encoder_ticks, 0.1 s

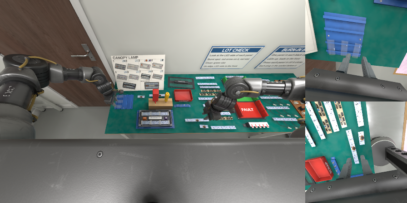R joints 76 56 -111 123 -66 -24 63, 355 -351 142, 0 0 -100, -100 -1 0, 27. L joints 78 34 -120 90 -53 -9 -130, 492 289 83, 0 -1 -100, -99 10 0, 34. Torso joints 865. Base. Camera 115 -1 782, 48 0 -88, 0 -100 0
2909,2685,786,3444,1300,1772,2760,27,2941,2431,682,3069,1444,1942,564,34,865,0,0,2048

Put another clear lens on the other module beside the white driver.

2908,2684,786,3442,1302,1772,2758,27,2922,2417,666,3038,1472,1943,553,34,865,0,0,2048
